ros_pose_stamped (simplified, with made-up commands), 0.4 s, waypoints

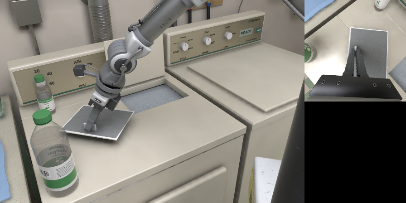R 231 591 50, 0 50 -87, 100 0 0, 6. Camera -312 225 494, 81 27 -52, 29 -96 -5
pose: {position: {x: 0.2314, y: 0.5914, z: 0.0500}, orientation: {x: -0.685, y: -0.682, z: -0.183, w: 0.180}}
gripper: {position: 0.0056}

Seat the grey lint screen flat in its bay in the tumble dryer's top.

pose: {position: {x: 0.3688, y: 0.5143, z: 0.0519}, orientation: {x: -0.518, y: -0.816, z: -0.138, w: 0.218}}
gripper: {position: 0.0000}
